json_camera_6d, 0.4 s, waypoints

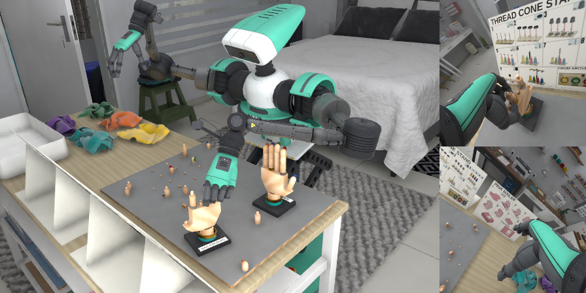R -316 -269 1325, 5 90 44, -72 34 -60, 96, tips 15 -12 123, 21 106 124, 4 106 125, -13 107 122, -28 104 102. L -31 148 1004, -22 85 48, 19 -44 88, 9, tips 18 -29 107, 18 -61 108, 6 -45 64, -10 -43 57, -22 -41 52. Base. Camera 1512, -6 -90 -44
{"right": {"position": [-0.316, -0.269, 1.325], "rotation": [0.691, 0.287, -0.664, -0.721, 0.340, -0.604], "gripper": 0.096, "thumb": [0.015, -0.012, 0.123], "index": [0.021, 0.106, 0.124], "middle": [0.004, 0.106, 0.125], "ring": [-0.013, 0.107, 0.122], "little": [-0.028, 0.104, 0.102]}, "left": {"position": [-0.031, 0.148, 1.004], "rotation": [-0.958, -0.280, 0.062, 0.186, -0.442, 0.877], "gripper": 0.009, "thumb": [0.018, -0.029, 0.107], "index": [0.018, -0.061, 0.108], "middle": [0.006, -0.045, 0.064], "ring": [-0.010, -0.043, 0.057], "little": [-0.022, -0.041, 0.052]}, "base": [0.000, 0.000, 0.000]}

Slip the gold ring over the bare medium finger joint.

{"right": {"position": [-0.316, -0.269, 1.325], "rotation": [0.691, 0.280, -0.666, -0.721, 0.340, -0.604], "gripper": 0.096, "thumb": [0.015, -0.012, 0.123], "index": [0.021, 0.106, 0.124], "middle": [0.004, 0.106, 0.125], "ring": [-0.013, 0.107, 0.122], "little": [-0.028, 0.104, 0.102]}, "left": {"position": [-0.030, 0.148, 1.004], "rotation": [-0.958, -0.280, 0.061, 0.186, -0.443, 0.877], "gripper": 0.011, "thumb": [0.018, -0.028, 0.107], "index": [0.018, -0.062, 0.108], "middle": [0.006, -0.045, 0.064], "ring": [-0.010, -0.042, 0.058], "little": [-0.021, -0.041, 0.052]}, "base": [0.000, 0.000, 0.000]}
